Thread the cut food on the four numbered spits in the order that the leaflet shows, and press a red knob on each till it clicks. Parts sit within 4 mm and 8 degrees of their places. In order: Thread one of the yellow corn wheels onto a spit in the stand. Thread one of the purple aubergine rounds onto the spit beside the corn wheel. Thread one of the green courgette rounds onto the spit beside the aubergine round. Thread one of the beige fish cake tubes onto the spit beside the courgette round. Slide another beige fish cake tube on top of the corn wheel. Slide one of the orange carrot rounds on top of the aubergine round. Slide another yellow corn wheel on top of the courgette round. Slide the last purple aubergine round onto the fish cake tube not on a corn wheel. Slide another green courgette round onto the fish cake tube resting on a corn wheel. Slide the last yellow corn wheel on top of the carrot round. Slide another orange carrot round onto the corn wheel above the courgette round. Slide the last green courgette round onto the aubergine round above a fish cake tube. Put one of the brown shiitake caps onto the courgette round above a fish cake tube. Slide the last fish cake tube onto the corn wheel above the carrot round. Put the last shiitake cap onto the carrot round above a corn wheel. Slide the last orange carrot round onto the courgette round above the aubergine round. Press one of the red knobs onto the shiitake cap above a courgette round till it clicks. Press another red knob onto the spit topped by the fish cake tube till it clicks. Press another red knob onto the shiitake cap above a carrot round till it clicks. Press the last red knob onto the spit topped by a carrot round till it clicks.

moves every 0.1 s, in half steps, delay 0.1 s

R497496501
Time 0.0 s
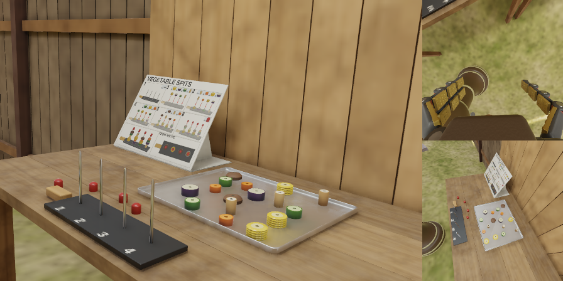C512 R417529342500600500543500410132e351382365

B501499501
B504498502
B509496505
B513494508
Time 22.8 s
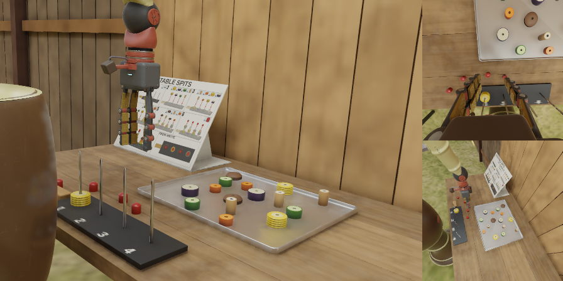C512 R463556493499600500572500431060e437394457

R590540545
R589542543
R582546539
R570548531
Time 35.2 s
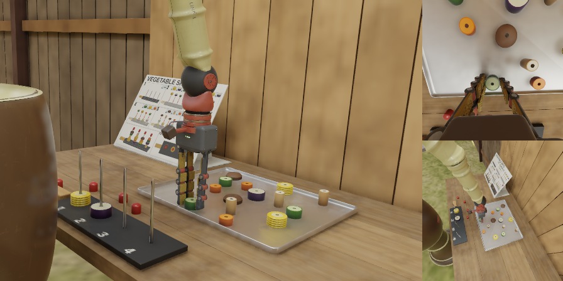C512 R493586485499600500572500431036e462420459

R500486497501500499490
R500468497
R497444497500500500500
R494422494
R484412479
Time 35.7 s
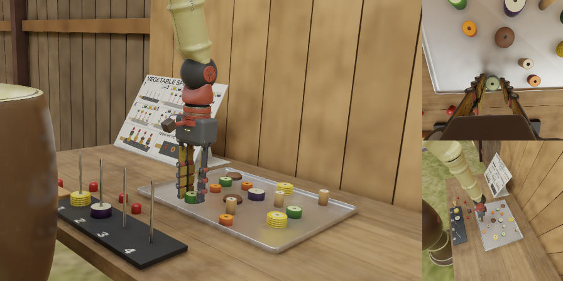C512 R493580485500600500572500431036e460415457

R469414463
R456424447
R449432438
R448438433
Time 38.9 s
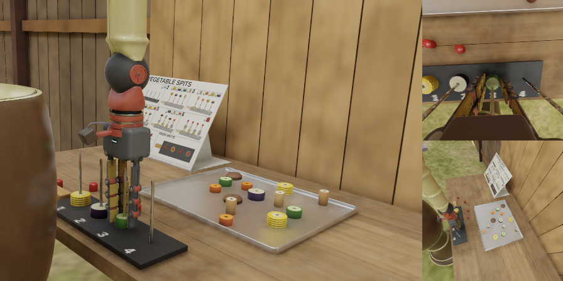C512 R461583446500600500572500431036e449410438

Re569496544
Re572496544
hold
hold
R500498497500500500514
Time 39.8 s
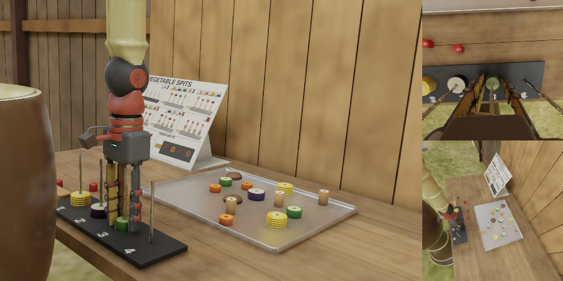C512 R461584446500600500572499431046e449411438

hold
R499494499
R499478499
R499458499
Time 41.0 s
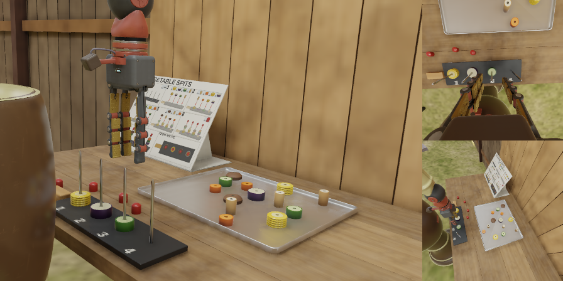C512 R464547447501600500572499431049e430383425

R590512550
R590528550501498501500
R583536546
R579540542
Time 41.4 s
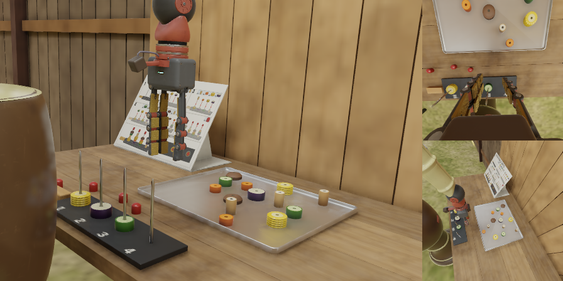C512 R482551458499600500573500431049e440388431

R579542542
R582542545
R583542546
R580544546
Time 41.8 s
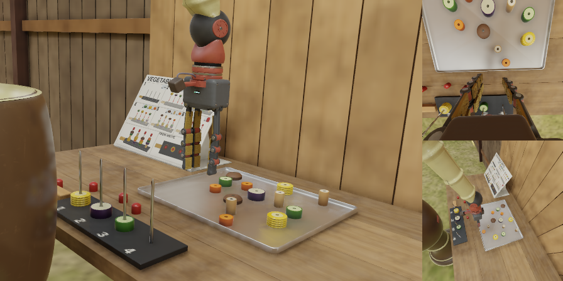C512 R502561470499600500573500431049e457402441

R572546541
R563548535
R539546520
R517538508
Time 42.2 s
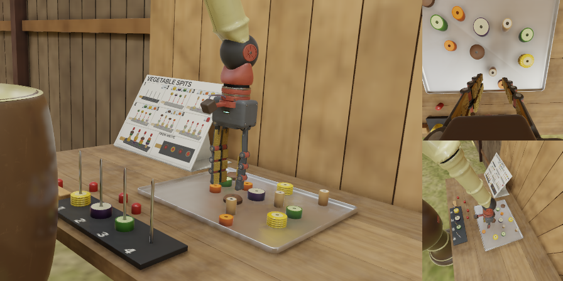C512 R514571477499600500573501431049e465412446

R503522500
hold
hold
hold
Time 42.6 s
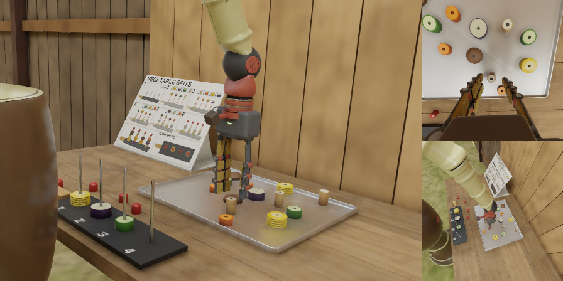C512 R516575477500600500573500431049e468417448

hold
hold
R499496501
hold
R497496500
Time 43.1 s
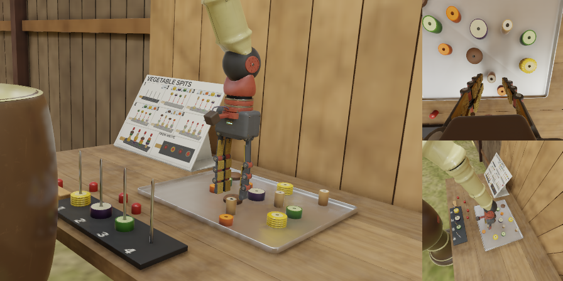C512 R516575478500600500573500432049e468417448

hold
hold
R499514501500500500490
R499530504500502500500
R497536503
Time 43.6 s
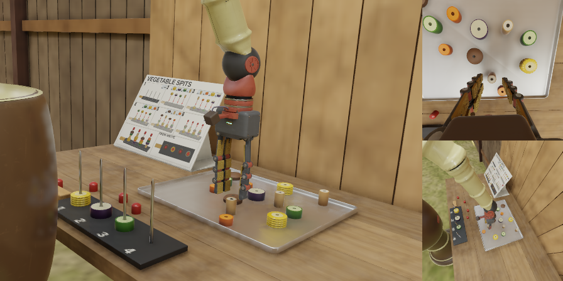C512 R516576478500600500573500432049e468418448

R499530501
R497516500
hold
R499496499
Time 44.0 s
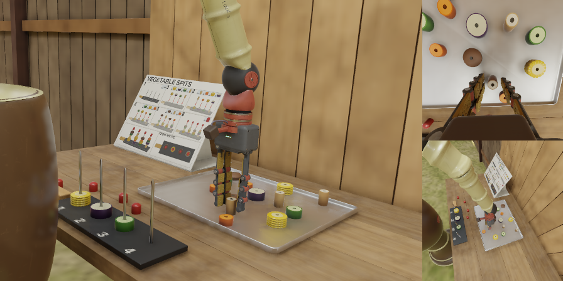C512 R516583479500600500572500431039e471423450

hold
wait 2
R499496499500500500477
hold
hold
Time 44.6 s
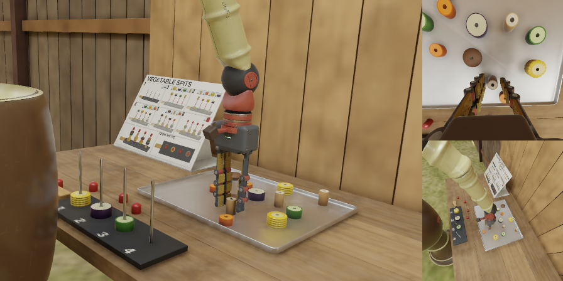C512 R516583479500600500572500431039e471423450

hold
hold
hold
hold
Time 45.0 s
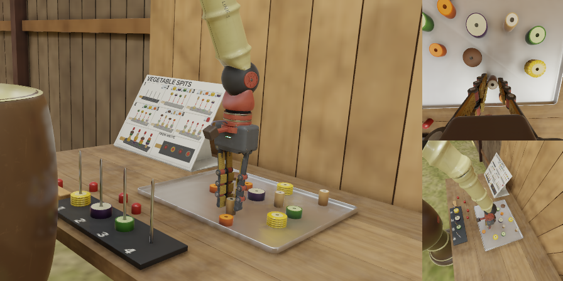C512 R516583479500600500572500431023e471423450

hold
hold
hold
R497484500500500500490
R497464500
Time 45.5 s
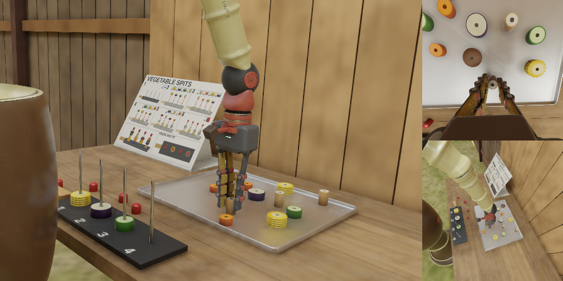C512 R515583479500600500572500431023e471423450

R496436496
R487412485
R472406468
R455418446
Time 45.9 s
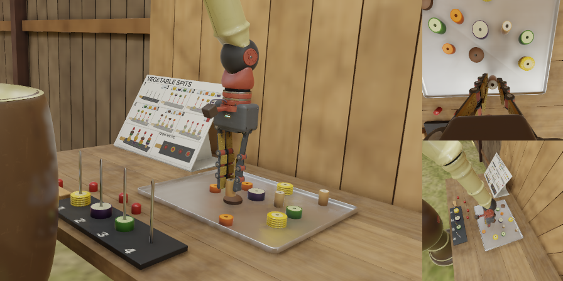C512 R513567476501600501572500431023e463409445

R440434429
R435442424
R433446422
R433446422
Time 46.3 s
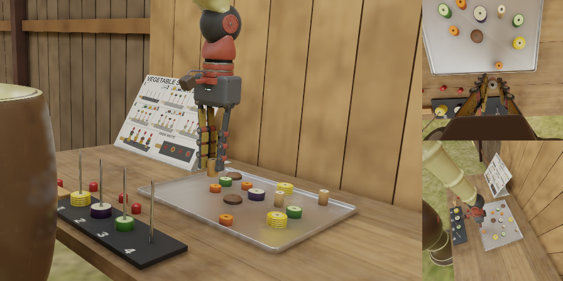C512 R500554460501600501572500431023e452395433

R433450419
R432456418
R430466417
R430476420
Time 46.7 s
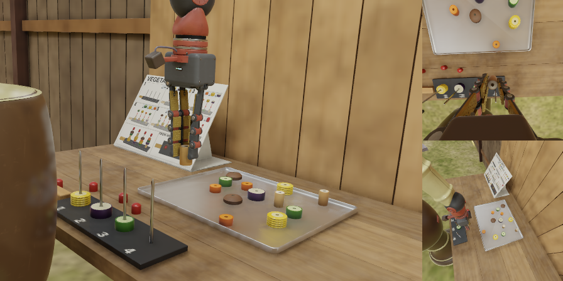C512 R488546445501600501572500431023e442387425

R439486431
R455494446
R471498467
hold
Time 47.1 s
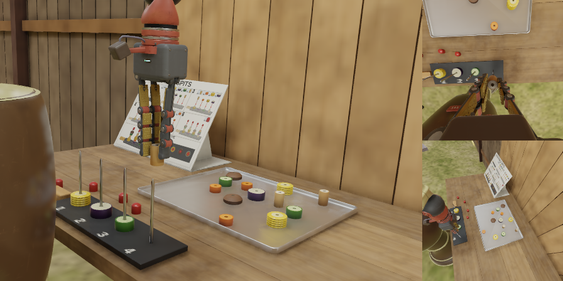C512 R477543432500600501572500431023e433381417

R497498497
hold
hold
hold
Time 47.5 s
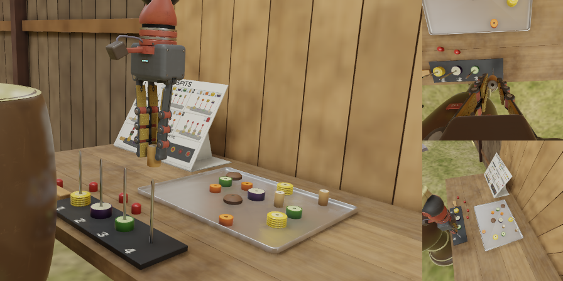C512 R477543431500600500572500431023e432381416

hold
R496498496
hold
hold
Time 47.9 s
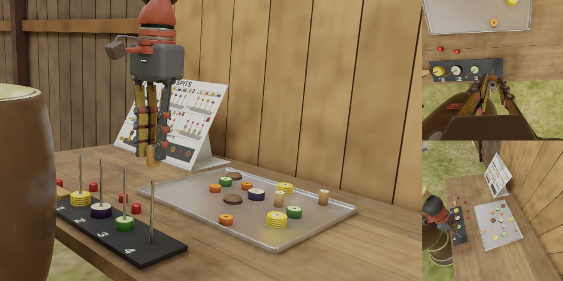C512 R476543431500600500572500431023e432381416

hold
R500512497
R500526497
R500532497
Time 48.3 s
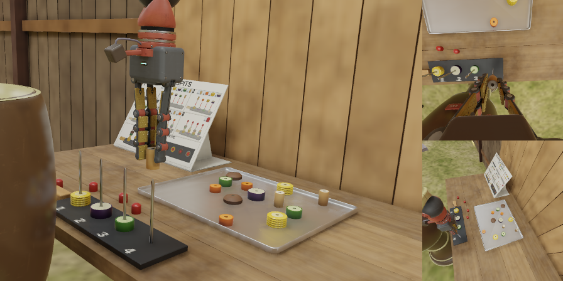C512 R476546431500600500572500431023e433382416

R500528497
R497532497
R497536500
R497548500
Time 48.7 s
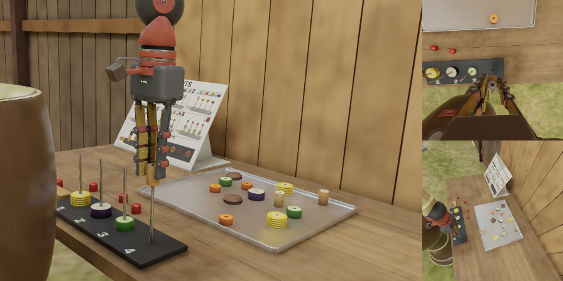C512 R477554431500600500572500431023e441388419

R499560499e560544521
R499566499e563550521
R497568497e560552521
R497566497e553558517
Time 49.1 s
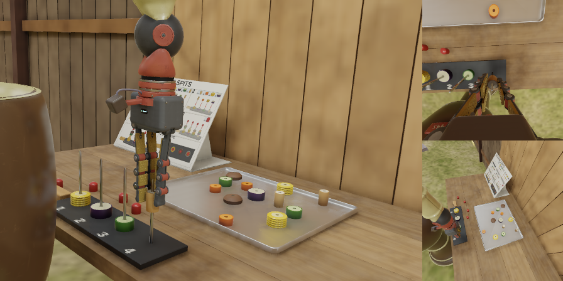C512 R477567431499600500572500431023e451395422

R497560497
R497550500
R499534499
R497516500
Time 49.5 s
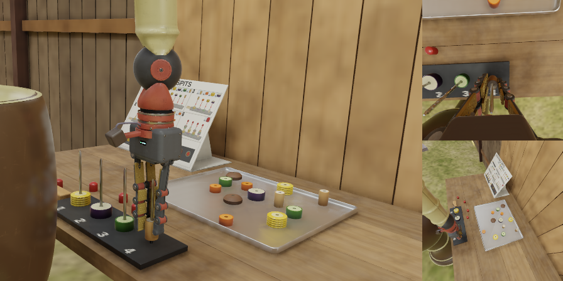C512 R477580431500600500572500431023e461408425

R496502499
hold
R499498499
R499498499500498500516
